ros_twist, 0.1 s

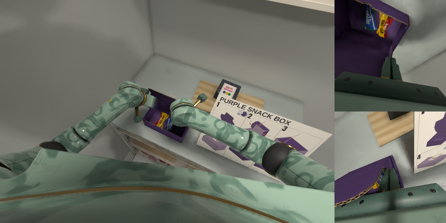R 401 -43 184, 45 -16 -88, -46 -89 -7, 3. L 455 149 176, 47 -14 -87, 19 98 -6, 3. Base. Head 8 60. Camera 82 9 753, 50 7 -86, 14 -99 0

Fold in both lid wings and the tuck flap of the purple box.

right_twist: {linear: {x: -0.057, y: 0.020, z: -0.063}, angular: {x: -0.12, y: -0.65, z: 0.04}}
right_gripper: {position: 0.004}
left_twist: {linear: {x: -0.057, y: 0.017, z: -0.061}, angular: {x: -0.26, y: -0.69, z: -0.04}}
left_gripper: {position: 0.017}
cmd_vel: {linear: {x: 0.000, y: 0.000}, angular: {z: 0.00}}
head: {pan: 0.00, tilt: 0.00}
